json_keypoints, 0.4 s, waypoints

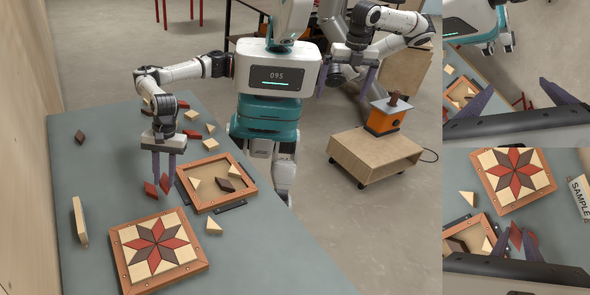R 566 -347 949, 18 -2 -98, -6 -100 1, 35. L 316 198 1172, 0 0 -100, 0 100 0, 128. Base. Camera 1266 -131 1657, -79 -5 -62, -9 99 4
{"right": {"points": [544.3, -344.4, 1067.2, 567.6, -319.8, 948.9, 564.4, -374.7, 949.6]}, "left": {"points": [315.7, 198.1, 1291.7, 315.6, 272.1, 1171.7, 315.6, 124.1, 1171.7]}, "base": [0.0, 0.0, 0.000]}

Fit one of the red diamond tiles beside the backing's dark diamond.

{"right": {"points": [511.0, -224.9, 1066.9, 535.9, -207.0, 948.7, 527.2, -250.9, 948.7]}, "left": {"points": [315.7, 198.2, 1291.6, 315.7, 272.2, 1171.6, 315.7, 124.2, 1171.6]}}
